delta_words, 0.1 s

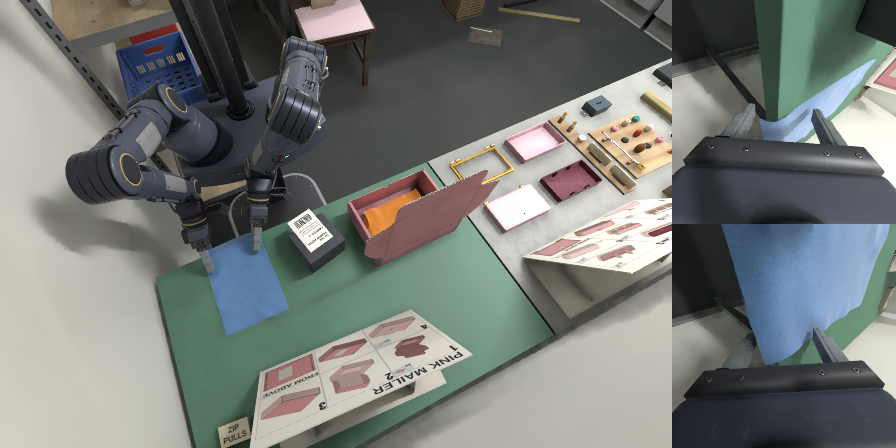R -401 942 358, 14 77 -62, 33 -63 -70, 82. L -273 941 422, -15 68 -72, 32 -66 -68, 82. Base. Camera 1754, -3 89 45, 100 3 0

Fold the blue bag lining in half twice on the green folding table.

R right 1 up 13 near 2 tipaway 0 L right 1 up 12 near 1 tipaway 0 B500500500
